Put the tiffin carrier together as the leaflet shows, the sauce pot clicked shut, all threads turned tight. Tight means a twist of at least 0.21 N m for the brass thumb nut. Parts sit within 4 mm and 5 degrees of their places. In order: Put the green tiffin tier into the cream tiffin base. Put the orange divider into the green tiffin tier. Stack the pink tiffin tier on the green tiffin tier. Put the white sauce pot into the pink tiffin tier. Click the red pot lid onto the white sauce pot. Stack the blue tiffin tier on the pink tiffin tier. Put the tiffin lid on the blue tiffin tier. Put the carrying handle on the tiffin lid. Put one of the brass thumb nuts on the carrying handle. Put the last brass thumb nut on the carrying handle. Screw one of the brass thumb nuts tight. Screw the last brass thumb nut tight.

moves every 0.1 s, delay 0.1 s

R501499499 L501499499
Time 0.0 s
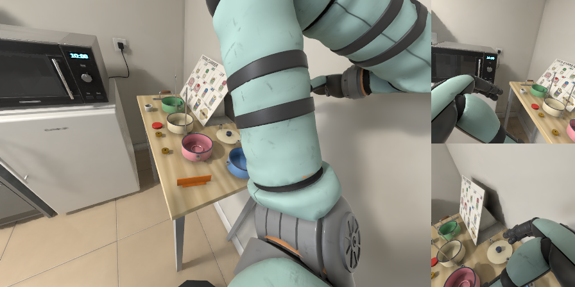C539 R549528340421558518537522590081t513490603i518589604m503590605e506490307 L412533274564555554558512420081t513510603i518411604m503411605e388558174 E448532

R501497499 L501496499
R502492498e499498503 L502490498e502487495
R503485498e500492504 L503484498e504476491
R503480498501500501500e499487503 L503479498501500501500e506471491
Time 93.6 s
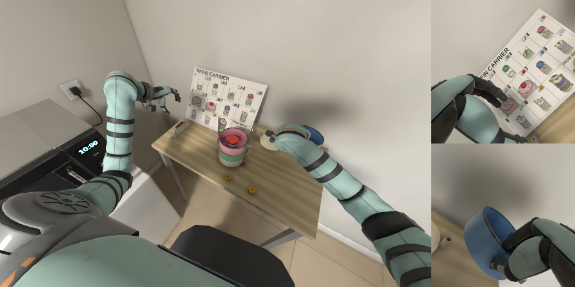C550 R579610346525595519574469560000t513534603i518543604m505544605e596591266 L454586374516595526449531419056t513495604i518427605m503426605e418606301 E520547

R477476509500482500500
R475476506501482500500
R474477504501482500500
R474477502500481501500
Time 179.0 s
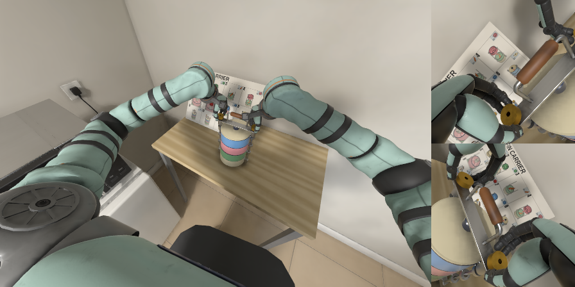C550 R533590347501600499490501599025t512520605i521557605m506560605e591567281 L502590364499600499456499410025t514480605i521442606m505442605e422571325 E520547

R501498499501479501500t500502500i499500500m499500500 L501498499501480500500t500498499i499502499m500500499
Rt499506498i499499499m499498499 Lt502493498i499503499m500501499
R499499499500502500500t499510497i499497499m500496498 L499498499500502500500t502488497i499504499m500502499
R499499499500512500500t499511497i499496499m500495498 L499498499500512500500t502492498i499503499m500501499
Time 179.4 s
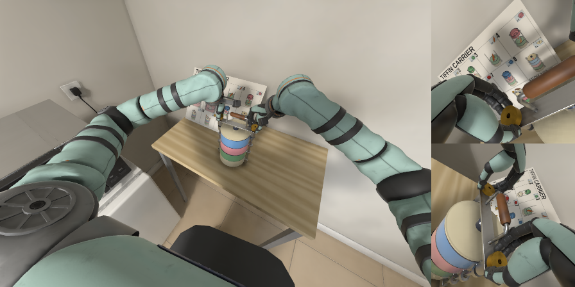C550 R533590347500600500463500593022t514522605i520555605m505558605e594570278 L502590364500600500482500402023t512479604i520443605m505444605e427567327 E520547

R500499499500525500500i500496499 L500498499500525500500t502494499m500501500
R500499499500534500500 L500498499500534500500
R500498500500537500500 L499499499500537500500t500493498i500505499m500502499
R500498499500538500500 L500498499500538500500t499491498e493512494
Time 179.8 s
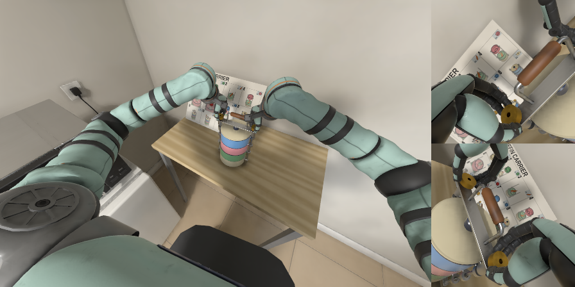C550 R533591347500600500510500600020t512523604i520554605m505558605e591565282 L502590364499600500439500420022t515478604i520442605m505444605e421571325 E520547

R501498499501538500500 L500498499500538500500t499491498i499506499m500503499
R501498498501537500500 L501498499500537500500i499507499
R501498498500537500500 L501498498499537500500m500504499e509506501
R501498498500529500500t500505499i499498500m500497499 L501498498499530499500t499496499i500504499m500502499
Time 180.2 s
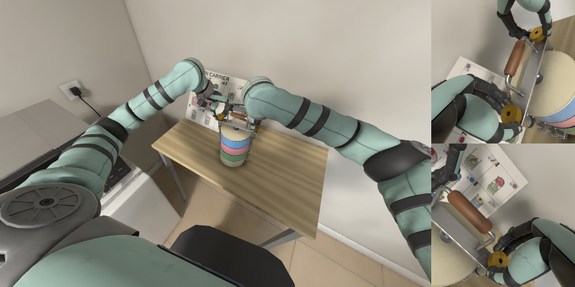C550 R533591347500600500562500579020t512524604i521555605m505558605e581556287 L502590364499600500406499465021t515477604i520442606m505444605e422575324 E520547

R501498498501515500500t500499500i500499500m500499500 L500498498500516499500t500501500i500500499m500500499
Ri500501500m500501500 Lt500501500i500499500m500499500
R501498497500499500500t500498500i500502500m500502500 L501498498500499501500t500502500i500498500m500498500
R500498497499486500500t500498500i500503500m500502500 L501498498500486501500t500502500i500498500m500498500
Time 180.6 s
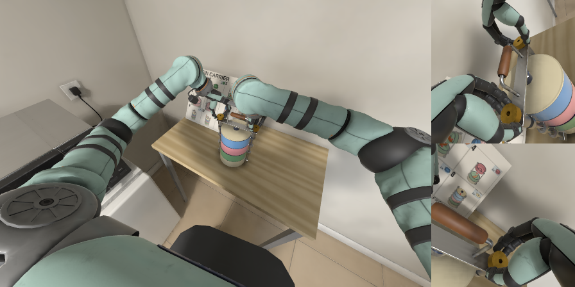C550 R534590347500600501571499570023t512522604i521555605m505559605e579553288 L502590364500600500402500479024t515478604i521440605m505443604e423575323 E520547

R500499497499467500500t500497500i500503500m500503500 L500498498500467500500t500502500m500498500
R501499498500455500500 L501498498500454500500t500502500e494494500
R502498498501451501500 L501498498501451500500
R502498498501449501500t500505500i499496500m500495500 L502498498501450500500t498496500i499505500m500503501
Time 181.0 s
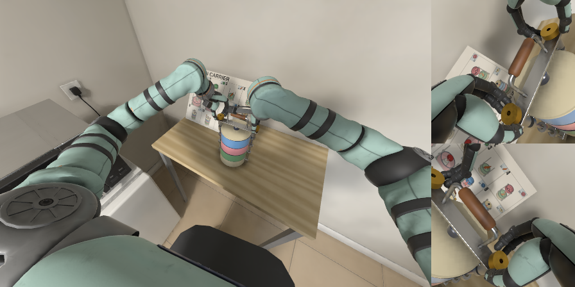C550 R534590346500600500518500598029t512519604i521559605m505563605e589565283 L502590364499600500433499426028t514480604i521439605m505441604e421572324 E520547

R501499499500449500500m500495500 L501498498500450500500
R500499500501461500500m500495500 L501498499500461500500i500505500m500504500
R500498500501480501500t500499500i500501500m500495500 L500498500501480500500t500499500i500501500m500500499
Rt500504499i500499500m500499499 Lt502494499i500502499m500501499e506502501
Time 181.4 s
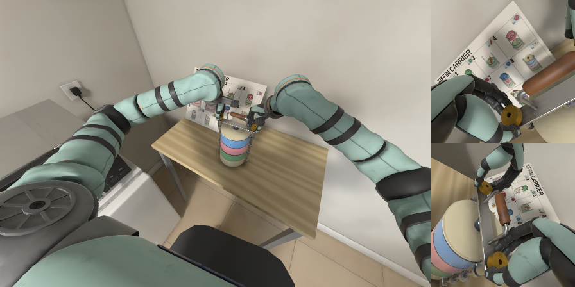C550 R533590347501600501464500593023t513521605i520555605m505558606e594570279 L501590364500600500482500402024t511479605i520443606m505444605e426566328 E520547

R500499499500502501500t499509498i500497500m500498499 L500499499500502500500t503490498i499503499m500502499
R500499499500512501500e496501502 L500499499500512500500t503488497i499504499m500503499
R500499499500525500500t499505499i500499500m500499500 L501499499500525500500t503488497i499505499m500504499
R500499499500534500500t500505498m500498499 L500499499500534500500i499506498
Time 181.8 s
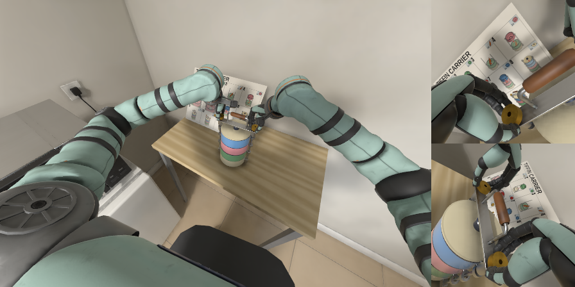C550 R534591347500600500482500598021t512523604i520554605m506558605e593569279 L502590364499600500463500407021t513477604i520442605m505445604e424569326 E520547

R500499499500537500500t501506498m500497499 L500499499499537500500t502490498i499507499
R500498500500537500500t501508498i499498499m500496499 L501499499500537500500
R500498499500537500500 L501498498500537500500t501490498e498511496
R501498498500538500500t502509498i499497499m499495499 L501498498500537500500
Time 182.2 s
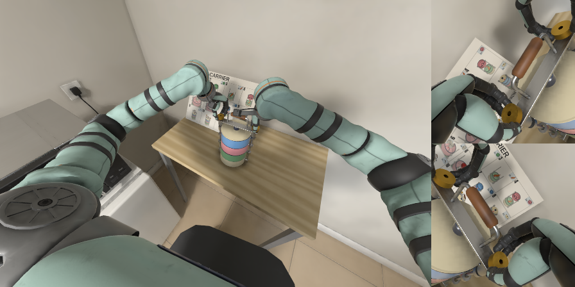C550 R534591347500600500537500593021t512523604i520555605m506558605e586563284 L502590364500600500419500441021t514477604i520442606m505446604e421573324 E520547

R502498498500538500500t502510498m499495498 L501499498500537500500
R501498498501529499500t501505499i500498499m500497499 L501498498501530500500t500495499i500504499m500501500
R500498498501515499500t499500500i500499500m501500500 L501498498501516500500t500501500i500501500m500501500
R501498497t499498500i500501500m501501500 L501499497500504500500t500501500i500499500m500499500
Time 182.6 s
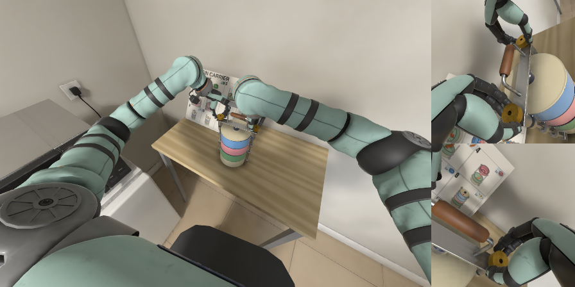C550 R534591347501600500571499570021t513523604i520555605m506559605e579554288 L502590364500600500402500479022t514477605i520441606m505445605e423574324 E520547

R501498497500499501500t499498500i500502500m500502500 L501498497500498500500t500502500i500498500m500498500
R501498497500497501500t500498500i500502500m500502500 Lt500502500i500497500m500497500
Rt500497500i500502500m500503500 L500499498500499501500t500503500i500497500m500497500
Ri499502500m500502500 Lt500503500m500497500
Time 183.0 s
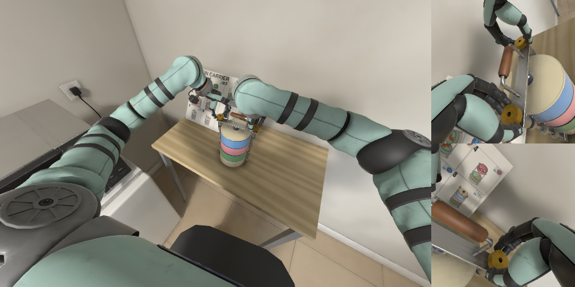C550 R533590346500600500570500571027t512521604i520558605m506561605e579555288 L502590364500600500403500477027t514480605i520438606m505442605e422574324 E520547

Rm500501500 Lm500497500
Rm500499500 Lt500501500m500499500
R501498499500497500500 L501498498500497500500t500501500i500501500m500499500
R502498499500492500500 L501498498500491500500
R502499499500480500500i500501500 L501499497500480500500t499501500
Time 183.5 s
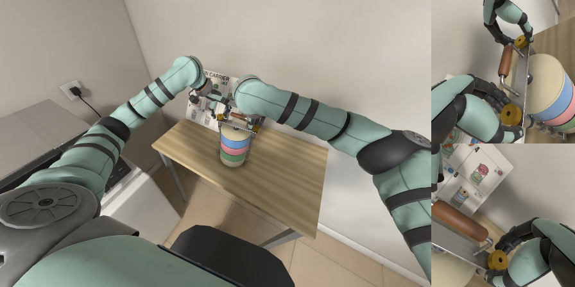C550 R534590347500600500567500574029t512519604i519559605m506562605e580556288 L502590364500600500404500473031t514482605i520438606m505440605e422573324 E520547

R501499498500466500500t500499500i501501500 L501499497500466500500m500499501e495499499
R501499498500457500500 L501498498501457500500
R502499498500454500500t501499500 L501498498501454500500i500501499
R502498498500453500500t501504500i500495500m499495500 L501498498500454500500t500495500i500507500m500505500e512488507
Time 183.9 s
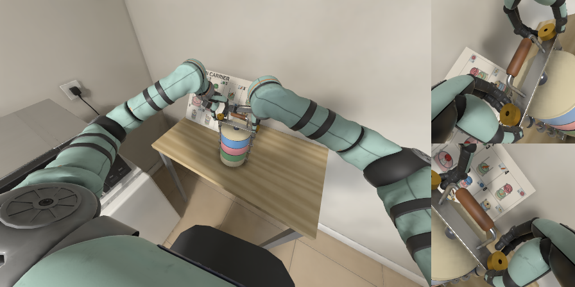C550 R534590347501600500521500598030t512518604i520560605m506561605e590566282 L502590364499600500431500428031t513482605i520438606m505439606e420570324 E520547

R501498499500453501500 L501498499500454500500m500506500
R500499499501464501500i500495500m500495500 L501497499501463500500t500495500i500506500m500506500
R501499499501482501500t500501500i499500500m500499500 L501498499500481500500t500499499i500502499m500501499
Rt500505499i500499499m500499499 Lt501494499i499503499m500501499
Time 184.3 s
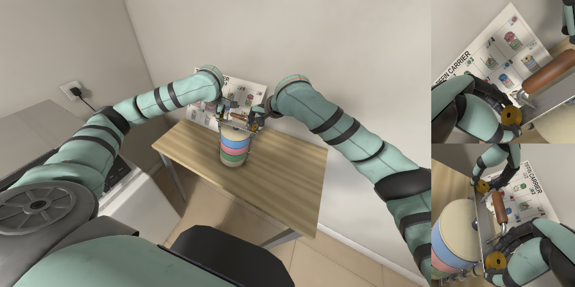C550 R534591347500600501463499593024t514520604i520556605m505557606e594571278 L502591364500600500482500402023t512480605i520443606m505444606e426566328 E520547

R499499499500501500500t499509498i499497499m500497498 L499499499500502500500t502489497i499504498m500502498
R499499499500512500500t500510498i500496499 L499498499500512500500t502488497i499505498m500504498
R499499499500526500500t500511498i500496499m500496499e493496506 L500498499500525500500t502488497i499506498
R499498499500534500500m500495499 L500498499500534500500i499507499m500504499
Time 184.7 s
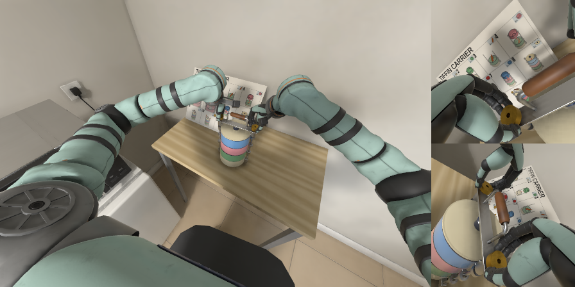C550 R534591347500600500474500597022t513521604i520555605m506557605e593570279 L502591364499600500471500404022t513478604i520443605m505445604e423568327 E520547

R499498499500537500500i499496499 L500498499500537500500t501491498i499506499m500503499
R500498499500538500500 L500498499500537500500i499507499
R500498499500537500500 L500498498500538500500t500490498e497512495
R501498499501537500500 L500498498500538499500
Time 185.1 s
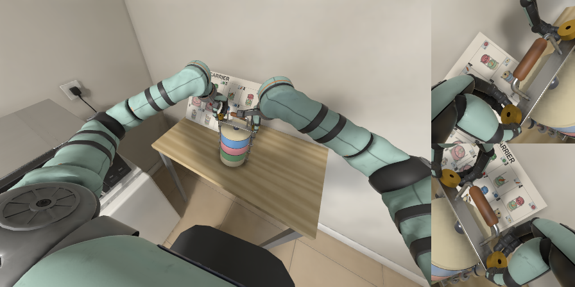C550 R534590347500600500529500596021t512522604i520555605m506557605e586563284 L502590364499600500425499434021t514478604i520443606m505445604e420572324 E520547

R501499498501538500500 L501499498500537499500i500508498m500504499
R500498498500530500500t501505499i500498500m500497499 L501498498501529500500t500495499i500504499m500502500
R500498498500515499500t499500500i500499500m500499500 L501498498501515500500t501500500i499500500m500501500
Rt500499500i500501500m500501500 Lt501501500i499499500m500499500
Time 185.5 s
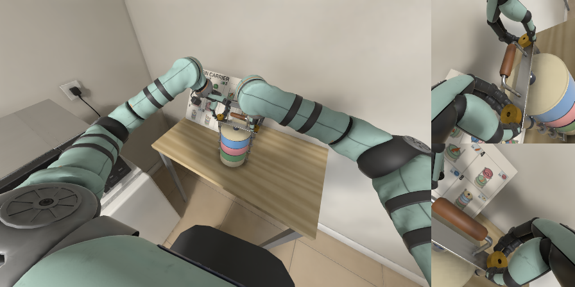C550 R534590347500600500569500572022t512522604i520555605m506557605e579556288 L502590364500600500403500475022t513478604i520443606m505445605e422573324 E520547

R501498497500499500500t500498500i500502500m500501500 L500498497500499501500t500502500i500498500m500498500
R500498497500487500500t500498500i500503500m500502500 L500498498500486501500t500502500i500498500m500497500
R500499498499467500500t500497500i500503500m500503500 L500499498500467500500t500503500i500497500m500497500e495498499
R501499498500454500500 L501499498500455500500t500502500
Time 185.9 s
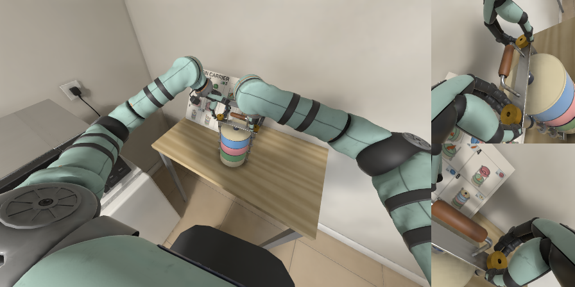C550 R534590347501600500558500581027t512520604i520558605m506560606e583561286 L502590364499600500408500462027t513480604i520440606m505442605e420573323 E520547

R502499498500450501500i500501500 L501498498500451500500
R502498498500450501500t501506500i500496500m500494500 L501498498500450500500t499495500i500507499m501504500e512486508
R501498499501450500500m500494500 L502498499500450500500
R501499500501460500500i500496500m500494500 L501498499501460500500m500504500
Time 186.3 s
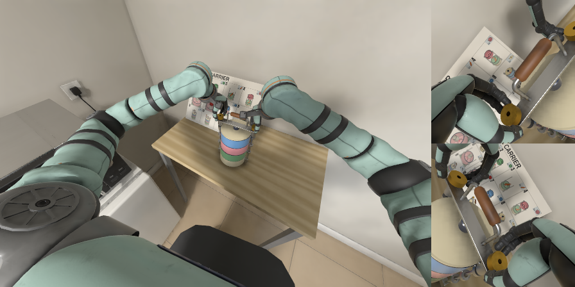C550 R534590347501600500488500599025t512520605i520557605m506559606e593570279 L502591364500600499458499409025t513479604i520441606m505442605e424567327 E520547

R501499500501480501500t501503499i500501500m499499499 L500498499501480500500t501497499i500501499m500500499
R500499499500495501500t499507498i500500499m499499499 L500498499t503492498i500501499m500501499
R499499499500502501500t499512497i499497499m500497498 L499498499500502501500t504488497i500503499m500502499
R499498499500511500500t499510497m500496498 L500498499500511501500
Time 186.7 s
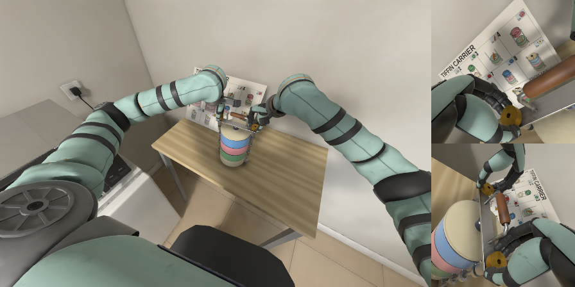C550 R534590347500600501462499593022t514522604i520556605m505557605e594571278 L502590364500600500483500401023t511478604i520443605m506444604e426564328 E520547

R500498499500525500500t499510497m500495498 L501498499500525500500i499506499m500504499
R500499499500534500500m500494498 L500499499500534500500
R500498499500537500500e484491511 L500499499500537500500i499507499e488515492
R500498499500538500500t501510498 L500499499500537500500t500490498
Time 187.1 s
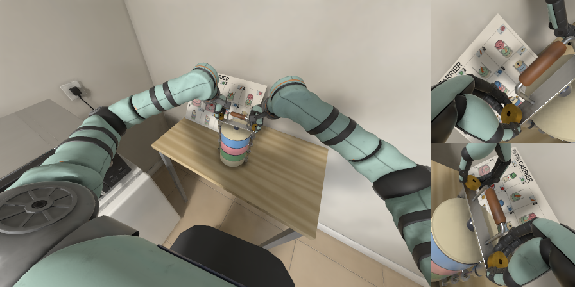C550 R534590347500600500500500600021t512523604i520555605m505557605e590568281 L502590364499600500447500415021t514477604i520443605m505445604e420569325 E520547

R501498499501538500500 L501499499500537500500
R501498499500537500500 L502498498500538500500
R501498498500537500500 L501498498500538500500e509508501
R501498498500530499500t500505499i500498500m500497499 L501498498500529500500t500495499i499503500m500501500
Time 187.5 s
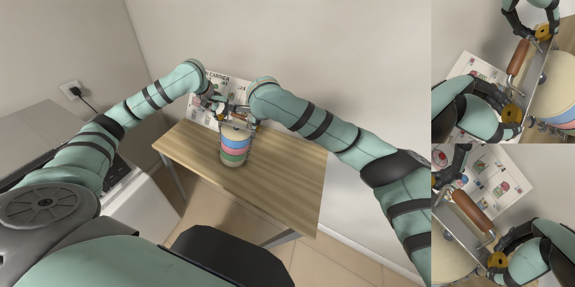C550 R534591347500600500548500588021t512523604i520555605m506557605e584563285 L502590364499600500413500451021t513477604i520443606m506445604e420571324 E520547

R501498498500515499500t500499500i500499500m500499500 L500498498500515500500t501500500i500500499m500501500
Ri500501500m500501500 Lt501501500i500499500m500499500
R501498497501499500500t500499500i500502500m500502500 L501498497501499500500t500502500i500499500m500499500
R500498497500486500500t500498500i500503500m500503500 L501499497501486500500t500503500i500498500m500498500
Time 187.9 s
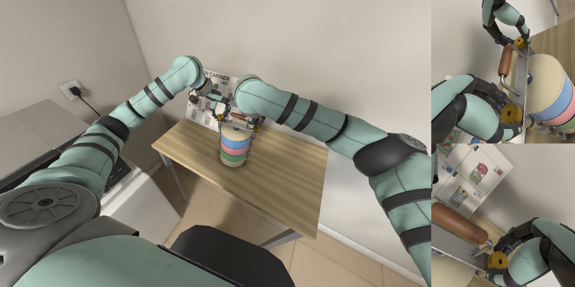C550 R534590347501600500570500571023t511521604i520555605m506558605e579557288 L502590364500600500403500477023t514478605i520441605m505444605e422573324 E520547

R500498497500467500500i500503500 L500499498500467501500t500503500i500497500m500497500
R501499498500455501500t500498500 L501498498500454501500t500503500
R502499498500451501500i500501500 L501497498500450500500i500499500e503490504
R502498499500450500500t501505500i500496500m500495500 L502498499500450499500t499494500i500506500m500504501
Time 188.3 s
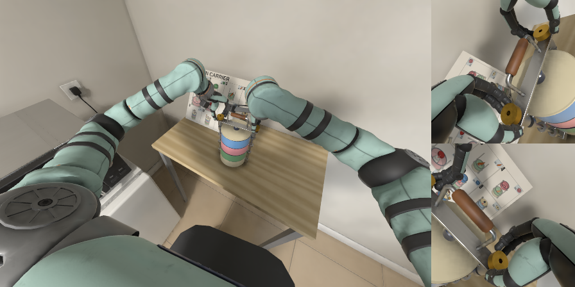C550 R534590347500600499526501597028t511519604i520559605m506561605e589568282 L502590364499600500427499431030t514481605i520438606m505441605e420569325 E520547

R502499499501449500500 L501499499500450500500t499494500
R501499500501460501500m500495500 L500498499501461500500i500507500m500505500
R501498500501480501500t501502499i500501500m500499499 L501497499501480500500t500497499i500501499m500500499
Rt500507498i500499499m499498498 L500498499t502492498i499502499m500501498
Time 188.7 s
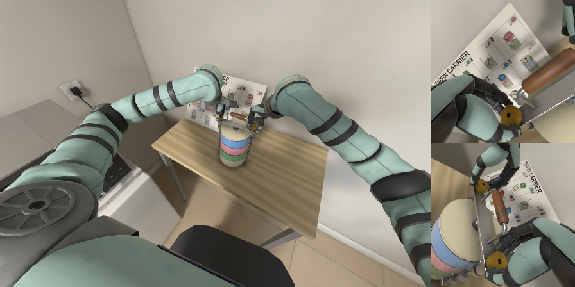C550 R534590347500600501463500593023t513521605i520556605m506557606e593572278 L502590364500600500482500402023t511479605i520443606m505445606e425564328 E520547

R499499499500501500500t500511497i500497499m499497498 L500498499500502501500t503488496i499503498m500503498
R499499499500512500500 L500498499500512501500t504489497
R500498499500526500500t499510498m500496499 L500498499500525500500t503489498i499506499m500504499
R500498499500534501500m500495499 L500498499500534500500
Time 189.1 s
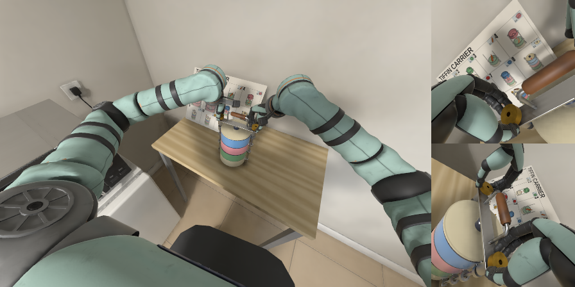C550 R534591347500600500474500596021t513523604i520554604m505558605e593571279 L502590364499600500471500404021t513477604i520442605m505445604e423566327 E520547

R500498499500537500500 L500499499500537500500i499507499e488515492
R500498499500537500500i499498500 L500499499500537499500
R501498499501538500500 L501499499500537499500
R501498499500538500500 L501498499500537500500
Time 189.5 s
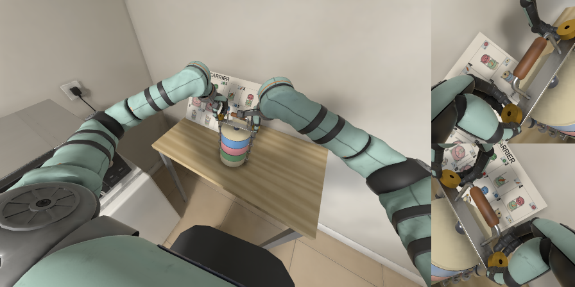C550 R534591347500600500528500596021t512523604i520555605m505558605e586565284 L502591364500600500425500434021t514477605i520442606m505445604e419571324 E520547

R502498498500537500500 L502498498501538500500e508507501
R502498498501529500500t500504499i500499499m500497499 L501498498501530500500t500495499i500504499m500501500
R501498498501515500500t499500500i500499500m500499500 L500498498500515500500t499500500i500501500m500501500
Rt500499500i500501500m500501500 Lt500501500i500499500m500499500
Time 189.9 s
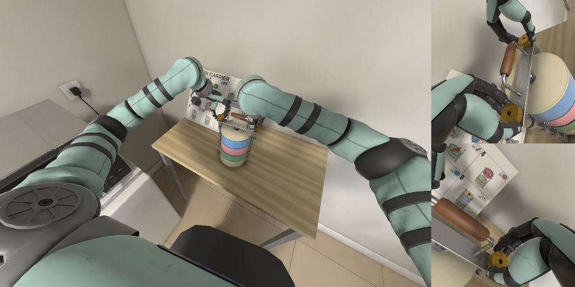C550 R534591347500600501569499572021t512523604i520555605m505558605e579557287 L502591364500600500403500475021t514477605i520442606m505445605e421572324 E520547

R501498497500499500500t500499500i500502500m500502500 L501498497501499501500t500502500i500499500m500498500
Rt500498500i500503500m500503500 L501498497501498501500t500502500i500498500m500498500
R500498497500499500500t500497500i500503500m500503500 Lt500503500i500497500m500497500
R500498498m500502500 Lt500504500m500496500
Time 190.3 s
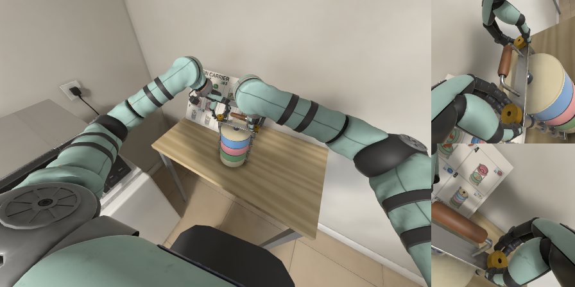C550 R534590347500600500569499572026t512521604i520558605m505561605e579557288 L502590364500600501403500475026t514479605i520440606m505443605e421572324 E520547

Rm499500500 Lt500503500i500499500m500497500
Ri500501500m500499500
Rt500499500i500501500 Lt499501500
R501499498500499500500i500501500 L501499498500499500500i500501500
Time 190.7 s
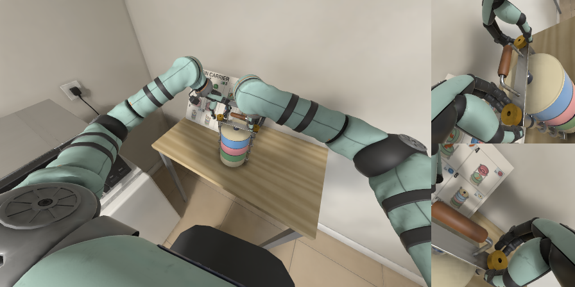C550 R534590347501600500569499572029t512519604i520560605m505561605e579557288 L502590364500600501403500475031t514482605i520438606m505439605e421572324 E520547

R501499498500494500500i500501500 L501499498500494500500
R501499499500487500500 L501499497500486500500
R501499499500473500500 L500499497500473500500
R501498498500460500500 L500498498500461500500e497494501
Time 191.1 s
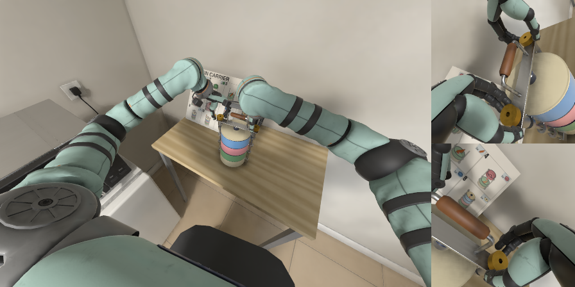C550 R534591347501600500551500586030t512518604i520561605m505561605e583562286 L502591363500600500412500453031t513483605i520439606m505439605e419571323 E520547

R502499498500455500500 L502498498500455500500
R502499498500454501500t501503500i500498500m500497500 L502498498500453500500t500496499i500505499m500503500
R502498499500454501500t501505500i500496500m500495500 L501498499500454500500t500494499i500507499m500505500
R501499499501457501500i500496500m500495500 L500498499501457500500t500494500i500506500e522487510
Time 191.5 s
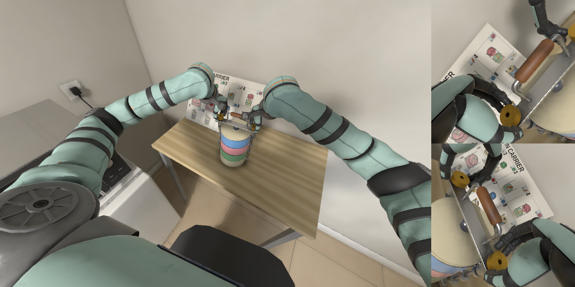C550 R534590347501600500484500599027t513520604i520559605m505559605e592570280 L502591363500600499461499408026t513480604i520442605m505442605e422565327 E520547

R500499499501472501500t500499500i500496500m500495500 L500498499501472500500i499500500m500504500
R500498499500489500500t499502499i499500500m500499499 L500498499500489500500t501498500i499501500m500500499
R500499499500499500500t499507499i499499500m500498499 L500498499500499500500t502493498i499503499m500502499
R500499499500505501500t500512497i499498499m500497498 L500499499500506500500
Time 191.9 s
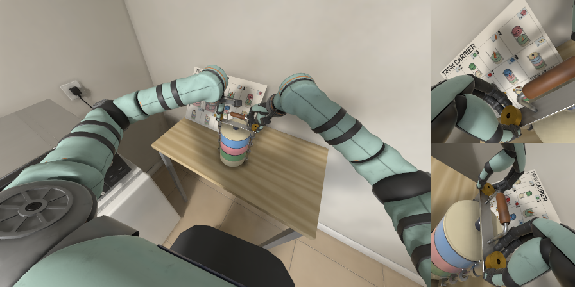C550 R534590347500600501460499592024t513520604i519557605m505556605e594572278 L502590363500600500485500401023t512479605i520443605m505444605e426563328 E520547

R500499499500518501500t500513497i500497499m500496498e495499503 L500499499500518501500t502496499i500502499m500501500
R500499499500531500500i500496499m500495498 L500498499500531501500t502496499
R499498499500537500500 L500499499500537500500t501495499i500503499
R499498500500538500500t501511498 L500499499500537499500t500494498i500504499m500502499
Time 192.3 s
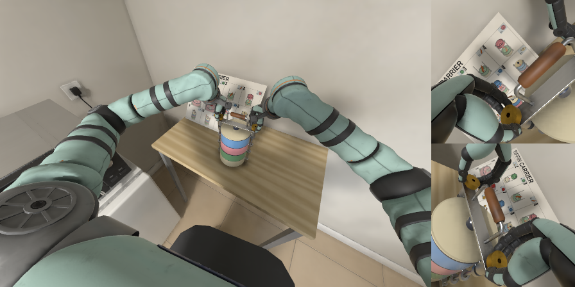C550 R534591347500600500499500600021t513522604i520555605m506556605e591569281 L502591363499600500448500415023t514479604i520443605m505444605e420567326 E520547

R500498499500537500500 L500498499500537499500t500493498e493512494
R500498499500537500500t503511498 L500498499500537500500t499492498i499505499m500503499
R500498499500537499500 L500498498500537500500t499491498
R500498498500535499500t502508498i500498500m500495499 L500498498500535500500t499494499i499504499m500502499
